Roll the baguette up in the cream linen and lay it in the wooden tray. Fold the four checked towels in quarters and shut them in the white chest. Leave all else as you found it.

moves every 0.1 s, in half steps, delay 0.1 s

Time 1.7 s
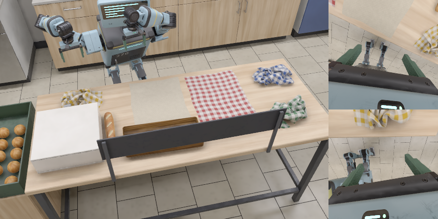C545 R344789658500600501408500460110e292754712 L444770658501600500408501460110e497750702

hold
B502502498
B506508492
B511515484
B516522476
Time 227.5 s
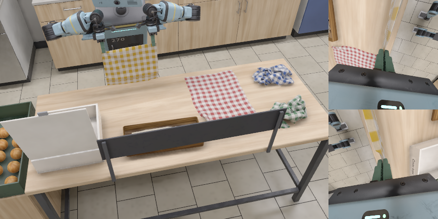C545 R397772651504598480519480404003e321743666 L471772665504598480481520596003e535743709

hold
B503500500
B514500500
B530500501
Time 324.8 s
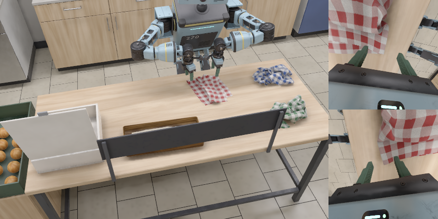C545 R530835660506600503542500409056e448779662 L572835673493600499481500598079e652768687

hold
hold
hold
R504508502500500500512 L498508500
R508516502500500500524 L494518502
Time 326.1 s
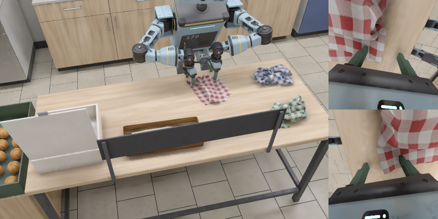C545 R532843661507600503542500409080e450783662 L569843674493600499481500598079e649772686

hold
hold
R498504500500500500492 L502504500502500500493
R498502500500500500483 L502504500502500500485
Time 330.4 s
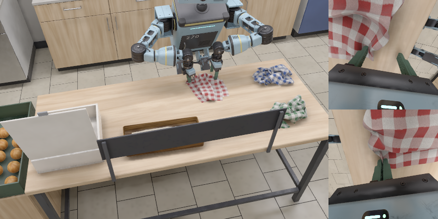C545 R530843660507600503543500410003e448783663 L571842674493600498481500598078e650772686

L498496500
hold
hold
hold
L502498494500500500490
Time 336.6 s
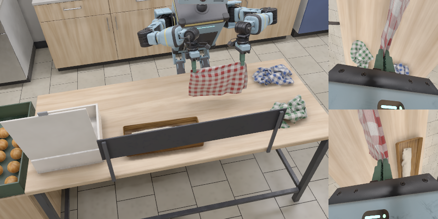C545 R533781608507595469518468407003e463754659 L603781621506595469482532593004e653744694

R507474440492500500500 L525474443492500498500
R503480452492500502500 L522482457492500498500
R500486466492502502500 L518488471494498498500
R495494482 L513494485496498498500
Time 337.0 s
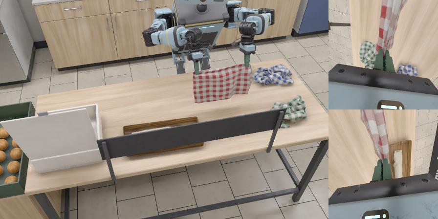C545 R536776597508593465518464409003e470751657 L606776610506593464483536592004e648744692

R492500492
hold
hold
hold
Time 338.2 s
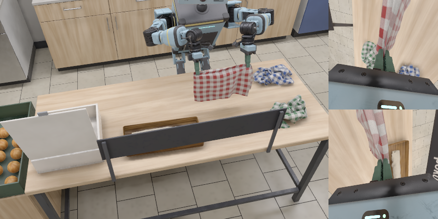C545 R536775595508593463518462409003e472751657 L607776609507593463483538591004e647744691

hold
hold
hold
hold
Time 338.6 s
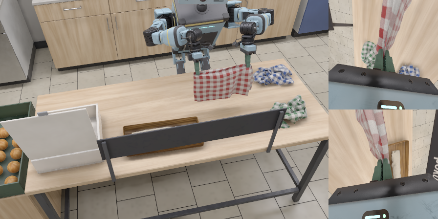C545 R536775595508593463518462409003e472751657 L607776609507593463483538591004e647744691

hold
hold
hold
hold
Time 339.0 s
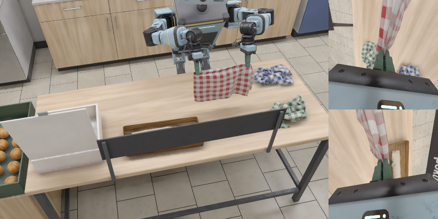C545 R536775595508593463518462409003e472751657 L607776609507593463483538591004e647744691

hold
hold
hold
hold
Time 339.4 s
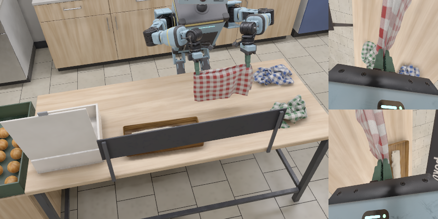C545 R536775595508593463518462409003e472751657 L607776609507593463483538591004e647744691

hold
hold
R494510494498502502500 L510508495
R497518488496502502500 L511516489498498498500
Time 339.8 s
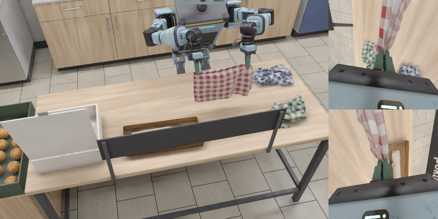C545 R536775595508593463518462409003e472751657 L607776609507593463483538591004e647744691

R501528480 L511528483496498498500e504510498
R505536474496502502500 L513536477496498498500e502512496
R508540472496502502500 L513540475
R507542474496502502500 L509542476496498498500
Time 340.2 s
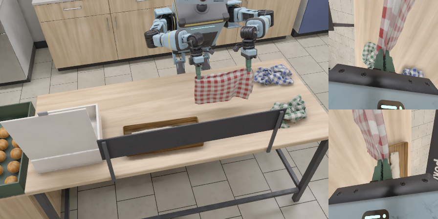C545 R538781591509592461518460410003e473754656 L608781604507592461483540590004e647746690

R505538478 L509538480
R503532486496502500500 L507530486
R498524500e490508499 L504524498498500500500
R495518510e486502501 L499518512
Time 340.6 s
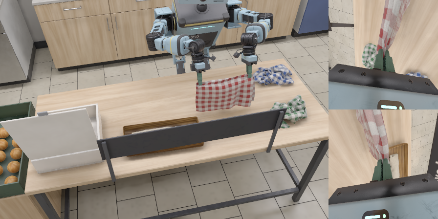C545 R540788587508591459517458411003e475757655 L609788601508591459483541589004e646750688

R493512522e480500503 L497512524
R490512532500500502500 L496512532
R490514536 L496514536
R490514536 L496512536
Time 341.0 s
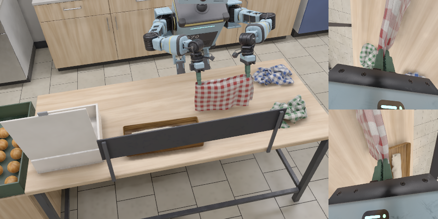C545 R539790591508590458517457411003e471758656 L609791605507591458483542589004e650751690

R490516536 L494514536
R490520536502500500500 L494518536502498500500e519494515
R490522538 L494520538e517496513
R490522538502502502500 L494520540
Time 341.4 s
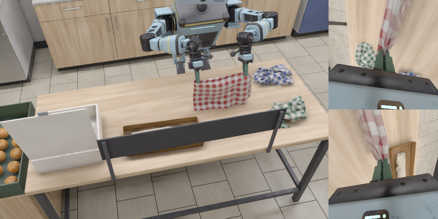C545 R538794600509591459517458411003e465760657 L607794613508591459483542589004e655751693

R490524540504502502500 L494524542502500500500
R490526542 L494526542504500500500
R488530543 L494530544
R488534543502500502500 L492534544
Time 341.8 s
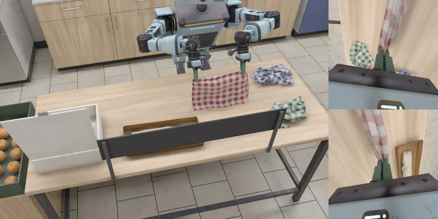C545 R536798607508591460517459410003e461762658 L606798620507591459483541589004e659752696

R490540544504500502500e478510507 L494538544504498500500
R490542544e475510509 L494542546
R488546545504500500500 L494546546504500500500
R487548547 L491548548e512512507
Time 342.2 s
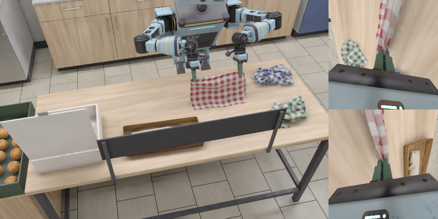C545 R534806617508592461518460410003e456764659 L604807630507592461482540590004e663754698

R490548545504500502500 L492546546504500500500e512510507
R490546544 L494546546
R490548544504502502500 L494548546
R490550544 L492548544504500500500
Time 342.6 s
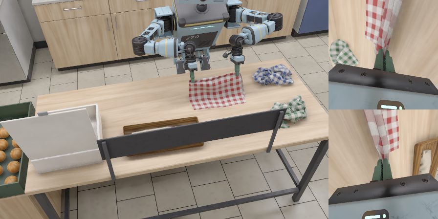C545 R533815625508592462518462409003e452768661 L602815638507592463483538591004e665757699

R488550545504500502500 L492548544
R488552543 L492552544504498500500
R490550542504500500500 L494548542
R492546542 L494546542504500500500e502514500
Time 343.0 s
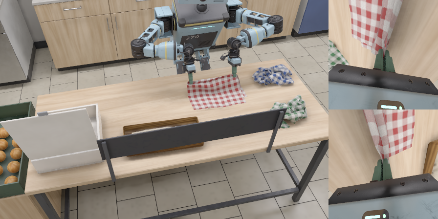C545 R531825634507593464518463409003e449773662 L600825647507593464482536591004e667762699

R492540540 L494540540
R490536538502502502500 L494534536
R490530536 L494528534502500500500
R492526532502500502500e496506502 L494524532
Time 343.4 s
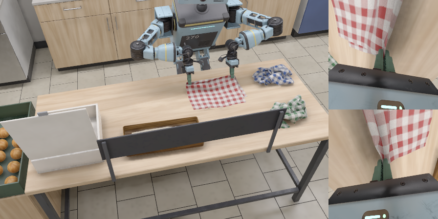C545 R529834643507594465518465408003e447778663 L599834656507594466482535592004e667765699

R492522532 L494520532
R492518530 L496518530
R495514524 L497514524
R495510516 L499510516
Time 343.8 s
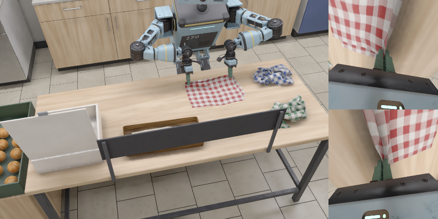C545 R528838648506594466518465408003e447780663 L598838662507594466482534592004e668768699

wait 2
L500500500
hold
R498500500500500500519 L500500500500500500518
R498500502
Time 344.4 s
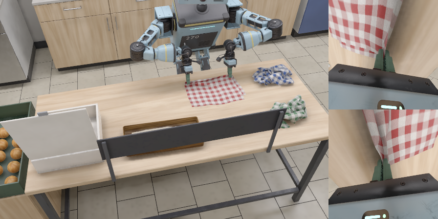C545 R528839650507594466518465408003e446781663 L597839664507594466482534592004e668769699

R498498502502500500539 L500498502500500500538
R500496502 L500494502
R500492500 L500490502
R502484502 L500484502502500500500
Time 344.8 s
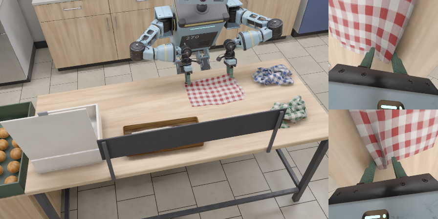C545 R527839650507594467518466408045e446780664 L597839664507594466482534592045e668769699

R500474502502500500500 L500476500504500502500
R500468502504500502500 L500468500506500502500
R500468500506500502500 L500468500506498502500
R500472496506500500500 L500472496504486504500
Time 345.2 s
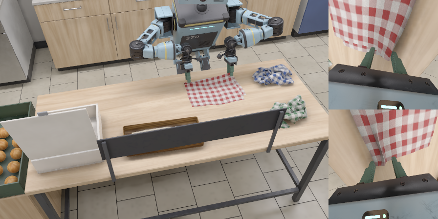C545 R527833651506595469518468407045e446778663 L597833664505595469482531593045e669766700

R501478490508500500500 L503478488506472506500e496484496
R501482480508500500500 L503482478506468508500
R502482470508500502500 L506484468506466508500
R502484462508500502500 L508484460506466508500
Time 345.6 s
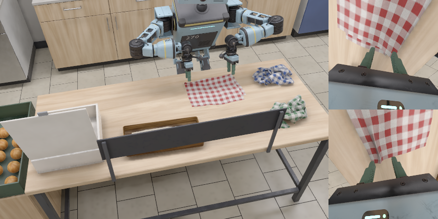C545 R527828647505596474518474405045e446775663 L598828661506596474462526589045e668763700

R504484456506500500500 L508484454506466508500
R505486452506500500500 L509486448506466508500
R503488450508500500500e516486493 L509488446505468510500
R503490448508500502500 L509492446505466510500
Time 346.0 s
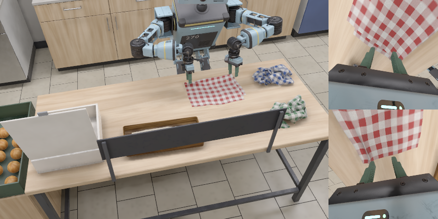C545 R528825638504598480519479404045e448773662 L600825650506598480439519577045e666763698

R505492450506500502500 L509494448504466508500
R504494454506500500500 L509494450504468508500
R502496458506500500500 L508496454506468508500e481498485
R502502460506500500500 L506502456506466506500
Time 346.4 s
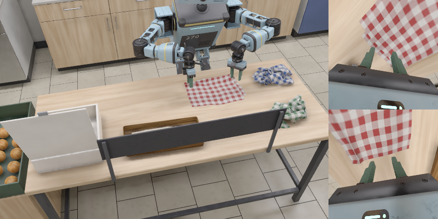C545 R529823627503599485519485403045e452772660 L602823639503599485421511560045e662764695

R504508462506500502500 L506506458504466504500
R504514462504500502500 L506514458504466504500
R504520460504500500500 L508520456504466502500
R504526460506500500500 L508526456504466502500
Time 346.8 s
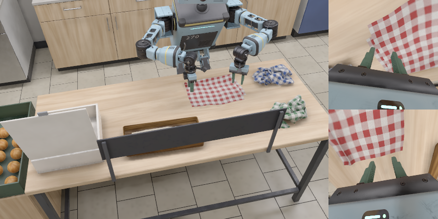C545 R530826619502599490519490402045e457773658 L603826630503600490407506537045e657765691

R504528460506500500500 L506528456504466502500
R504528464504500502500 L506528460506466504500
R502526466504500502500 L506526462504466504500
R502524472506500500500 L506526468504466502500
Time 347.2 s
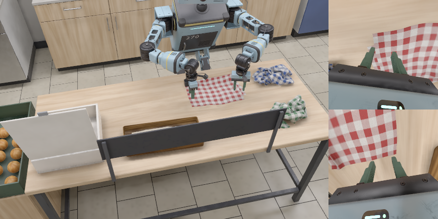C545 R531832611501600495519494402045e463776656 L604832621502600495401503512045e650770687

R503522476506500500500 L503522474504466502500e471510484
R501516482504500500500 L501516482504466504500e479506489
R501510490504500502500 L501510488504468504500
R500504496 L500504494502480502500
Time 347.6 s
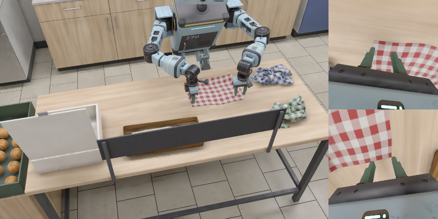C545 R531836606501600499519499402045e468778655 L605836616500600499401500486045e644773684

L500500498
L500500500500500500500
hold
R500502500
R500508504 L498508498
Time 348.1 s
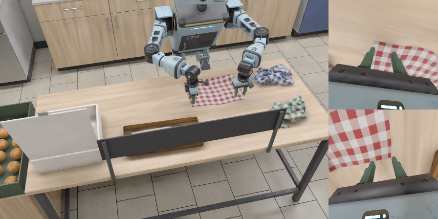C545 R531836606500600500519500402045e470779654 L605836615500600500402500481045e643773683

R500518508e494502502 L498518496
R498526508e494504502 L496526496
R498526508 L496526496
R498522506 L498522498
